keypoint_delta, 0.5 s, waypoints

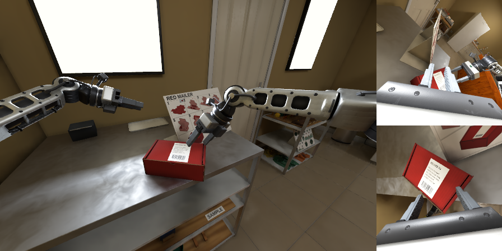R 38 261 402, -50 85 14, 73 33 59, 80. L -195 145 482, 83 37 42, 56 -48 -67, 26. Base. Camera 1258, 0 43 90, 100 0 0

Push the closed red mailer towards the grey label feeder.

R550507518542527453461479523 L501500500500499500500499499 B500500500
